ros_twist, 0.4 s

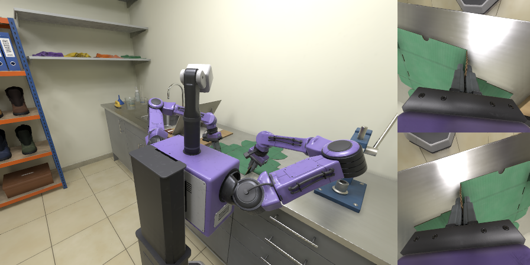R 426 -80 43, 13 29 -95, 13 94 31, 7. L 455 173 43, 7 -31 -95, 8 95 -30, 7. Base. Camera -376 -427 579, 68 63 -37, 68 -73 2

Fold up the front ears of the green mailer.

right_twist: {linear: {x: -0.024, y: -0.059, z: 0.002}, angular: {x: 0.11, y: 0.03, z: 0.12}}
right_gripper: {position: 0.012}
left_twist: {linear: {x: -0.077, y: -0.049, z: 0.002}, angular: {x: -0.10, y: 0.04, z: 0.27}}
left_gripper: {position: 0.012}
cmd_vel: {linear: {x: 0.000, y: 0.000}, angular: {z: 0.000}}
